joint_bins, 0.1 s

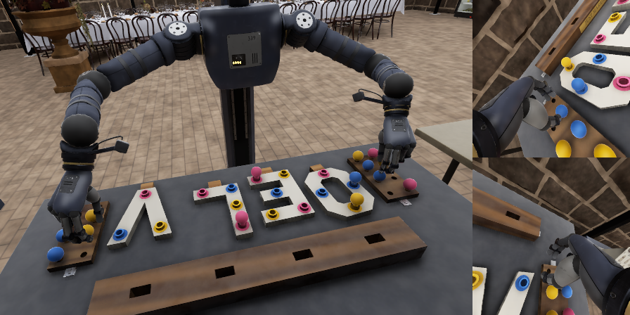R joints 58 63 -58 79 54 -59 37, 628 -486 105, 0 0 -100, 94 -34 0, 39, tips 15 20 124, 23 74 125, 7 73 125, -10 40 66, -21 39 60. L joints 40 57 -41 100 61 -61 9, 569 300 86, 0 0 -100, -92 39 0, 39, tips 15 -20 124, 24 -74 126, 6 -74 125, -10 -40 66, -21 -39 59. Torso joints 643. Base. Camera 1083 -210 553, -81 13 -57, 19 98 -6

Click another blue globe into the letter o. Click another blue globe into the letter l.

128 128 130 115 133 132 118 104 128 128 128 128 128 128 128 128 128 128 128 128 128 128 128 125 128 128 126 127 131 127 105 128 128 128 128 128 128 128 128 128 128 128 128 128 128 128 128 128 128 128
